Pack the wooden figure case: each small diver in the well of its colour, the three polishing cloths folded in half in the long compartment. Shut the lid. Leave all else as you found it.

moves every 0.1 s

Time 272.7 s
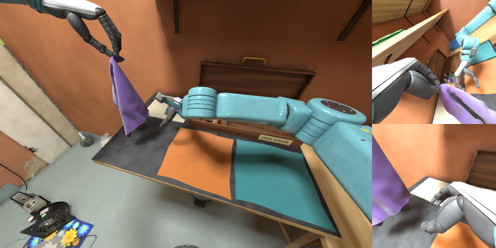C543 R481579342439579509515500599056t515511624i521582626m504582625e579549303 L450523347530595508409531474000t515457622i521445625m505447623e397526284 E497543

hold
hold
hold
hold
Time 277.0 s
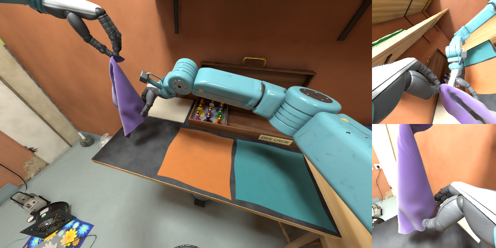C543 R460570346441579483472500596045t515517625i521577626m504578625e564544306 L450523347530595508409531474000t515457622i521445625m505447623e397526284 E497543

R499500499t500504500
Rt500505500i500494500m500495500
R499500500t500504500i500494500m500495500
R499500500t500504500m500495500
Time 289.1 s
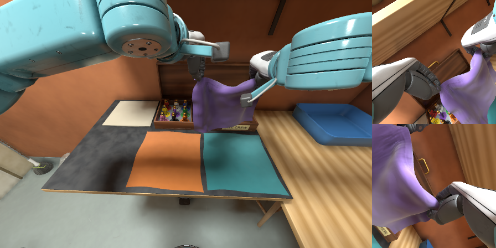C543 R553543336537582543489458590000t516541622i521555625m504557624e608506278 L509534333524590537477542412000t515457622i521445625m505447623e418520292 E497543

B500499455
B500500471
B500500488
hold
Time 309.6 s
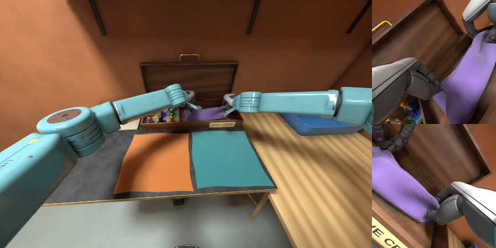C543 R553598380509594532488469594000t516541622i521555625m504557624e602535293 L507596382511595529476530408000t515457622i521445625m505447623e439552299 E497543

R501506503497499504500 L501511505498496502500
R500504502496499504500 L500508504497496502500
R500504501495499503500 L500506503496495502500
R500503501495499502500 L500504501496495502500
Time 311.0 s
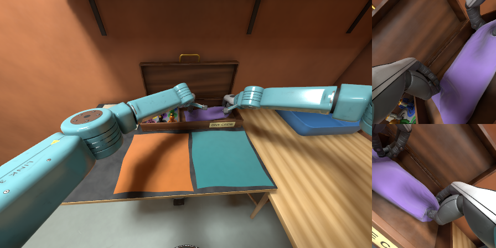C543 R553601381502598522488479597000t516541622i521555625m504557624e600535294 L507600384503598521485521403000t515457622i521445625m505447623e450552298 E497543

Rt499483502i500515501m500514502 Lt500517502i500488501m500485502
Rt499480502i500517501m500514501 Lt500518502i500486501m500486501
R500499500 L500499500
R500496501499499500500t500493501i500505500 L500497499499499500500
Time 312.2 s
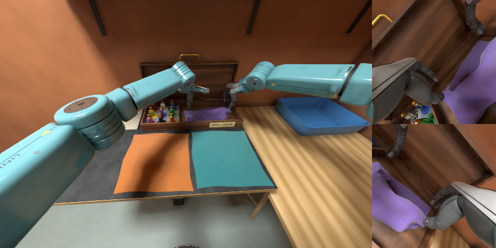C543 R554587383499600509482491598036t515521625i521572625m504572625e598527295 L505587383501600509487509401031t515476624i521430626m504430625e453544299 E497543

R500490501 L499490500497499500500
R500495501499499500500
hold
L500500500
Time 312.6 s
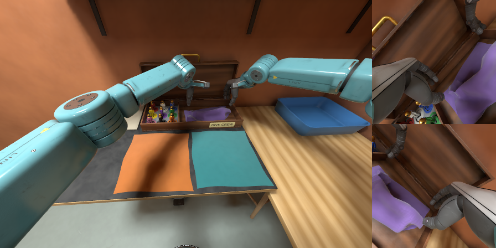C543 R554584383499600507480493598036t515521625i521572625m504572625e597527295 L505584383501600507488507401031t515476624i521430626m504430625e455542298 E497543

hold
hold
R500502500499500500500t500501499i500499500m500499500 L502501499t500505500i500495500m500495500
R500504500499499501500 L503503498t500507500i500493500m500493500
R499507500498497501500t500501500 L506505497500501501500
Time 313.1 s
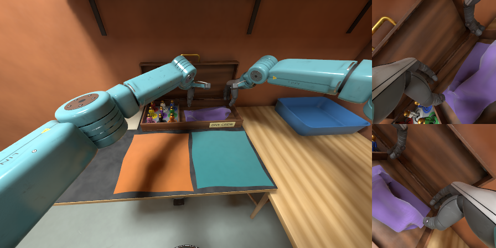C543 R554585383498600506479494598035t515522624i521571625m504572625e597527295 L506585382501600507488507401040t515481624i521425626m504425625e455542298 E497543

R499509501497496501500 L508507496499502501500
R499511501497496501500 L510509495
R499512500497497501500 L510511495499501500500
R499512500498498501500 L509512496
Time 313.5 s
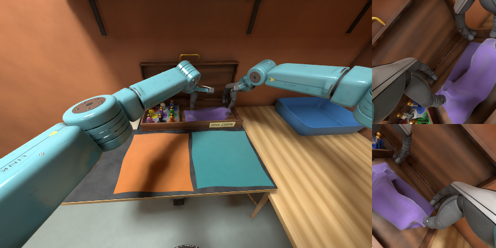C543 R553590383496600501474498597034t515522625i521571625m504572625e596531296 L510589380501600505486505401044t515483624i521424626m504423625e458544298 E497543

R499513500e497503502 L507512496500501500500
R500512500 L505513497
R500511500 L503514498
R501513499 L502515499
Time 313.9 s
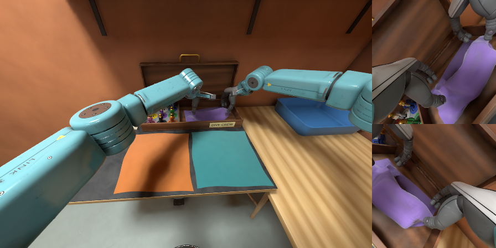C543 R553595383496600501474498596034t515522625i521571625m504572625e595532297 L512595379501600506485506401044t515483624i521424626m504423625e459547297 E497543

R501513499 L501515499e500504500
R500512499 L501515499
R500510500 L500513499
R500508500 L501510499
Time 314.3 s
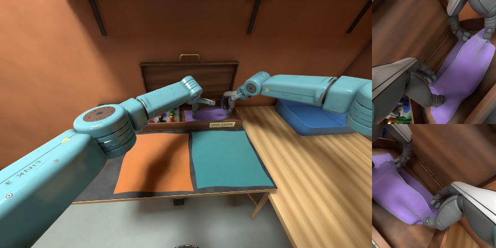C543 R553600383496600501474498597034t515522625i521571625m504572625e595535297 L512600378501600506485506401044t515483624i521424626m504423625e459549297 E497543

R500505500 L500506500
R500503499 L500503500
R500501500
hold
hold
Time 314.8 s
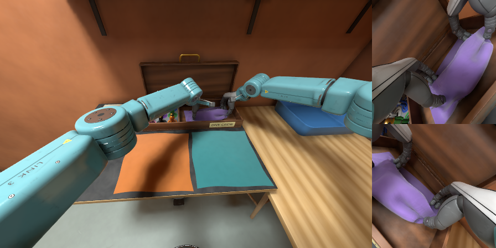C543 R553601383496600501474498597034t515522625i521571625m504572625e595535297 L512602379501600506485506401044t515483624i521424626m504423625e459550297 E497543

hold
R500500499t500502500i500498500m500498500 Lt500497500i500503500m500502500
Rt500504499m500499500 Lt500494500i500506500m500505500
R501501498t501509498i500495499m500498499 L500501500
R501501497t500504500i500496500m500496500 Lt500493500i500506500m500506500
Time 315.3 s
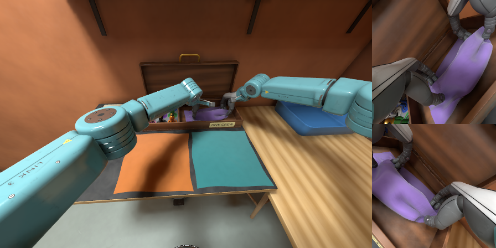C543 R553601382496600501474498597029t515526624i521569625m504570625e596535297 L512602379501600506485506401036t515479624i521428626m504427625e460550297 E497543

R501501497t500502500i500496500 L500500499i500507500m500505500
R500501498t499501501i500497501m500497501 L500500499t500494500i500506500m500507500
R500501498t500503500i500496500m500496500 Li500507500
R500501498i500496500m500495500 Lt500496500m500505500
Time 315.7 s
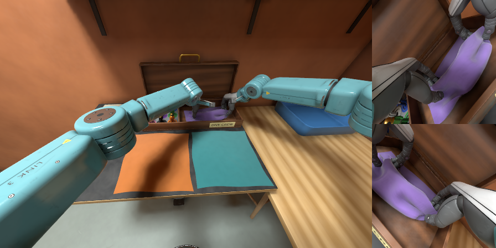C543 R554601381496600501474498597020t515530624i521563625m504565625e597535296 L512602378501600506485506401022t515472624i521437626m504435625e459550297 E497543

Rt500504500m500495500 Lt500496500m500505500
Ri500497500m501500500 Lt501500500i500502499m499500500
Rt500509498i500494498m500498499 Lt501494498i500506498m500502499
Rt501515495i500489496m500496498 Lt501488496i500510497m500503498
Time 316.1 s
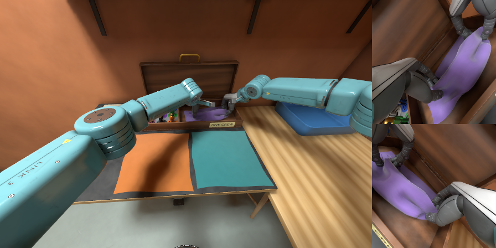C543 R553602381496600501474498597009t515536623i521558624m504562625e597535296 L512602378501600506485506401014t516468624i521442625m504437625e459550297 E497543

Lt501484495i500511496m500505498
Ri500494498 Li500508498
Rm500498500
hold
Rt501507498 Li499506498m500502500
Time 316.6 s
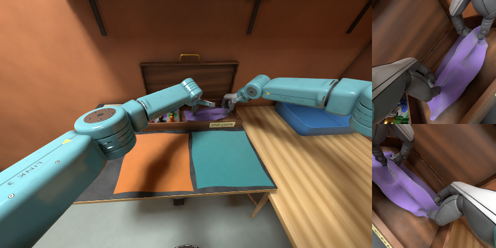C543 R553602381496600501474498597000t515541622i521555623m504558624e597535296 L512602378501600506485506401001t515460622i521447624m504442623e459550297 E497543

Ri499494499m500498500 Lt501493498
Lm500503500
Rt501508497i499493498 Lt501492498i499507498
Rt501509497i500492497m500498499
Lm500503499
Lt502491497i500508497
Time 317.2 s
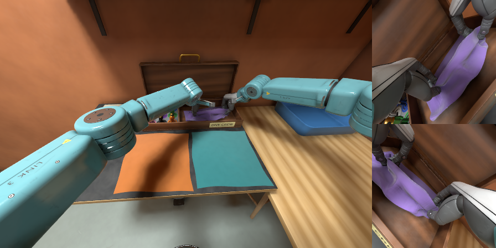C543 R553602381496600501474498597000t515541622i521555624m504556624e597535296 L512602378501600506485506401000t515460622i520447625m504443624e459550297 E497543

hold
Lt502490497
hold
Li499509497m501502500
Lm501503500
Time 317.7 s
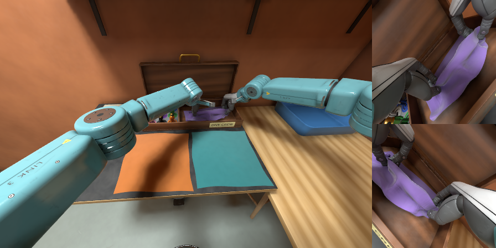C543 R553602381496600501474498597000t515541622i522555624m504556624e597535296 L512602378501600506485506401000t515460623i521447625m504444624e459550297 E497543

R500498500 L500499499
R500495500501500500500 L500496499t501489496i499510496m500503499
R500490499502500500500 L500490499501500500500m500503499
R501485497503500500500 L500484498502501499500
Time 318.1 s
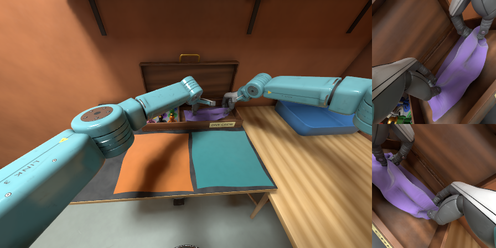C543 R553599381496600503474496596000t515541622i522555624m504556623e597534296 L512599378501600507485507401000t515460623i520447625m504445624e458549297 E497543

R501480497504500500500 L500480497i500510496
R500478496504500500500 L499478497502500500500
R500477496504500500500 L500477496503500500500
R501478496504500500500 L499477496503500499500
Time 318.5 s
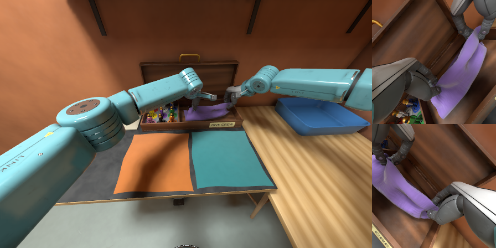C543 R554590379496600509474490596000t515541622i522555624m504556623e601529293 L512590377501599510485510402000t515460623i521447625m504445624e453546299 E497543

R500478496504500500500 L499477496503500499500
R500477496504500500500 L499477497503500500500
R500477496504500500500 L500477496503500500500e492486501
R500477496504500500500e505487493 L500477496503500499500
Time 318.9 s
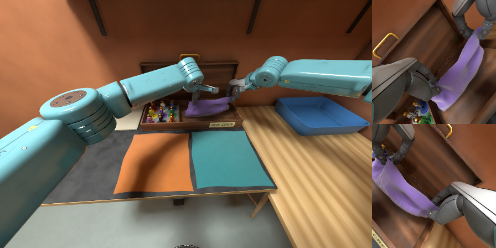C543 R554580378496599515474485595000t515541622i522555624m504556623e604525290 L512580375502599515485515402000t515460623i521447625m505445624e449541299 E497543

R500478495504500500500 L499477496504500499500
R499478495504500500500 L499477496504500499500
R500479495504500501500 L499478496504500500500
R500478496504500502500 L500478495504500500500
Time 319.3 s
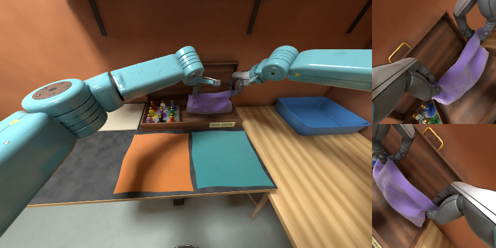C543 R554571376495598521474479594000t515541622i522555624m504556623e607521287 L511570374503598521485521403000t515460623i521447625m505445624e445537300 E497543

R500478495504500502500 L499477495504500499500
R500477495504500501500 L499477495504500499500
R499478495504500501500 L499478495505500499500
R500479496504500502500 L500480495505500500500
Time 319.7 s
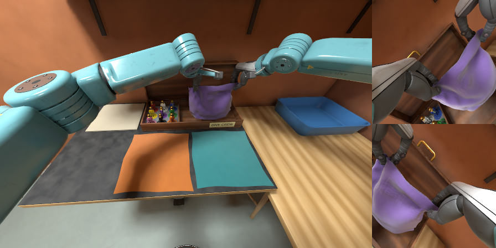C543 R553562374493596527475472593000t515541622i522555624m504556623e610519283 L511561372504596527485528405000t515460623i521447625m505445624e442533299 E497543

R500483496503500502500 L499483496504500500500
R500488497503499501500 L500487497
R499493498 L500493499501500499500
L500497500
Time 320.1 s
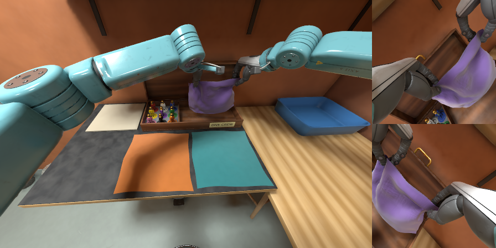C543 R553557373492595530474469592000t515541622i522555624m504556623e611518281 L511556371505595530486531406000t515460623i521447625m505445624e441531299 E497543

hold
hold
hold
hold
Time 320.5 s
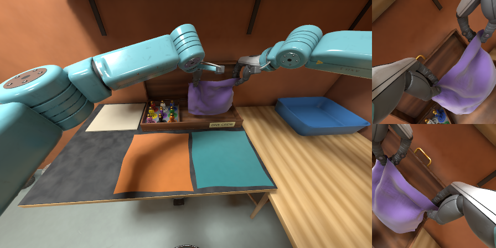C543 R553557373492595530474469592000t515541622i522555624m504556623e611518281 L511556371505595530486531406000t515460623i521447625m505445624e441531299 E497543

hold
hold
hold
hold
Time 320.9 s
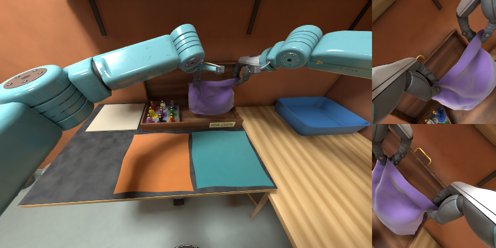C543 R553557373492595530474469592000t515541622i522555624m504556623e611518281 L511556371505595530486531406000t515460623i521447625m505445624e441531299 E497543

hold
hold
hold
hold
